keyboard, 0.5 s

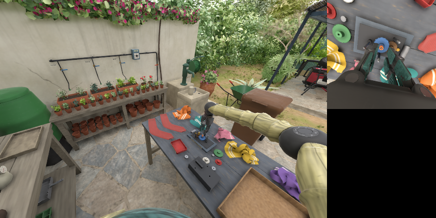R 350 675 675, 0 100 0, -56 0 83, 26. Base. Camera 810, 0 56 83, 100 0 0

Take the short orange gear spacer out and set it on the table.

> f47 s1
